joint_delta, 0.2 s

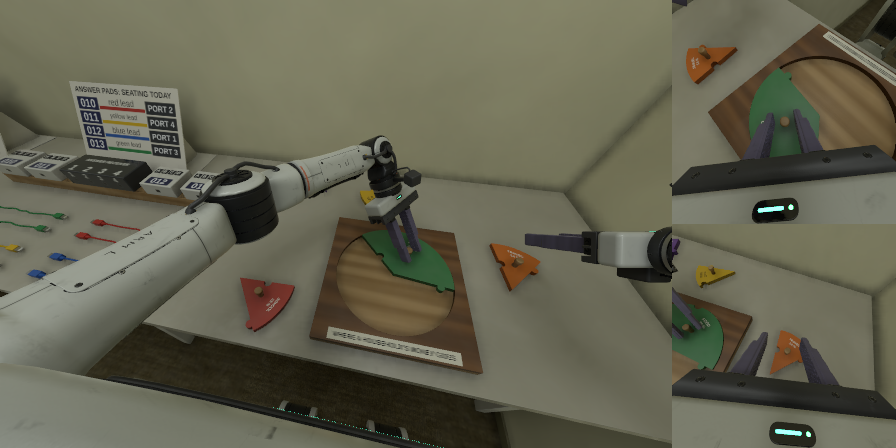R joints -38 91 32 124 -116 46 35, 503 -367 926, 67 12 -73, 18 -98 0, 60. L joints 76 -8 -83 31 -68 83 -92, 500 -114 825, -35 -47 -81, -81 59 0, 36. Torso joints 321. Base. Head 10 48. Camera 148 14 1289, 66 12 -74, 18 -98 0

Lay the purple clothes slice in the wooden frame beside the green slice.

R500500500500500500500500 L508510503514502506508500 B500500500
